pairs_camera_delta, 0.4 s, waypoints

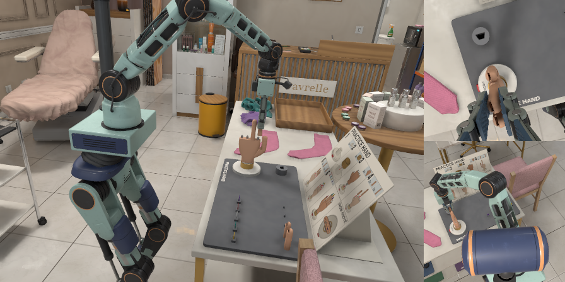R 197 -73 1267, -5 91 42, -16 41 -90, 17. Base. Camera 693, 5 -90 -42

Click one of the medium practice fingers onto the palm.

position x=-4 y=+7 z=+3 rotation rx=-0.1 ry=+0.0 rz=+0.0 grip=-17 | base forward=+0 left=+0 turn_left=+0.0
